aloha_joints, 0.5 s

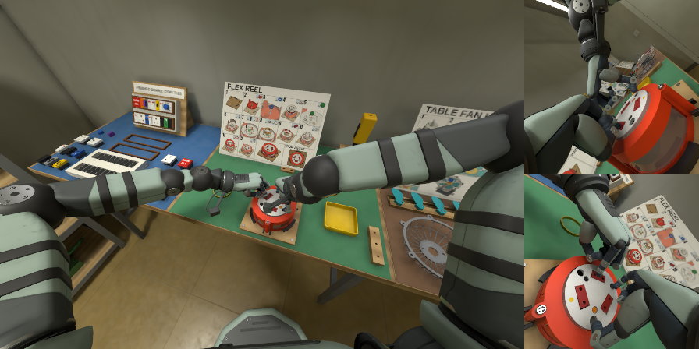R joints 136 25 60 129 59 10 1, 446 -83 74, 0 -1 -100, 99 16 0, 42, tips 12 2 95, 12 77 97, 5 36 62, -8 34 55. L joints 105 39 61 106 -3 -20 -92, 469 -33 73, 6 -55 -83, -6 83 -55, 0, tips 17 -37 67, 14 -43 105, 5 -37 62, -9 -34 55. Torso joints 638. Base. Camera 134 -4 520, 69 -4 -72, -6 -100 0
[1.834, 0.675, 1.070, 1.848, -0.050, -0.353, -1.604, 0.00, 0.017, -0.037, 0.067, 0.014, -0.043, 0.105, 0.005, -0.037, 0.062, -0.009, -0.034, 0.055, 2.373, 0.431, 1.046, 2.251, 1.026, 0.177, 0.022, 0.52, 0.012, 0.002, 0.095, 0.012, 0.077, 0.097, 0.005, 0.036, 0.062, -0.008, 0.034, 0.055, 0.638, 0.000, 0.000, 0.000]

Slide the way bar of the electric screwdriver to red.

[1.832, 0.674, 1.069, 1.847, -0.050, -0.351, -1.605, 0.00, 0.017, -0.037, 0.067, 0.013, -0.046, 0.106, 0.005, -0.036, 0.063, -0.009, -0.034, 0.055, 2.377, 0.420, 1.050, 2.218, 1.023, 0.165, 0.017, 0.46, 0.012, 0.005, 0.094, 0.012, 0.073, 0.096, 0.006, 0.036, 0.062, -0.008, 0.033, 0.056, 0.638, 0.000, 0.000, 0.001]
